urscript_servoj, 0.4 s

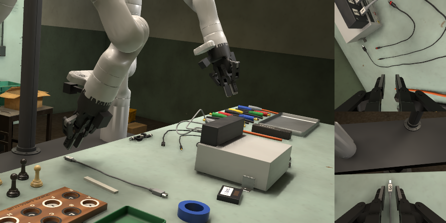R joints 19 26 -9 117 -13 61 -25, 252 -149 60, -47 6 -88, 10 99 1, 21. L joints -8 1 4 121 -16 33 140, 473 371 187, 46 -5 -88, -79 43 -44, 21. Camera 853 -903 340, -42 89 -19, 89 44 11
servoj([0.3344, 0.4613, -0.1561, 2.0373, -0.2309, 1.0668, -0.4332]) # right
rq_move(191) # right
servoj([-0.1434, 0.0170, 0.0677, 2.1084, -0.2749, 0.5683, 2.4378]) # left
rq_move(191) # left

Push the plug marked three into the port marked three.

servoj([0.3431, 0.4664, -0.1532, 2.0421, -0.2279, 1.0557, -0.4446]) # right
servoj([-0.1476, 0.0168, 0.0713, 2.1096, -0.2788, 0.5667, 2.4451]) # left
